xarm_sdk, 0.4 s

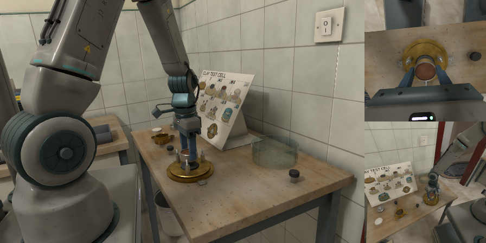R 328 281 63, -1 -1 -100, -21 98 -1, 55. Base. Camera 225 -374 372, 13 95 -30, 98 -17 -9
arm.set_servo_cartesian([328.1, 281.5, 63.2, -179.6, -0.4, -167.8])
arm.set_gripper_position(425)
base.move(0.0, 0.0, 0.0)

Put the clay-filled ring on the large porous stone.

arm.set_servo_cartesian([328.4, 280.8, 52.8, -179.7, -0.3, -167.8])
arm.set_gripper_position(349)
base.move(0.1, 0.0, 0.0)
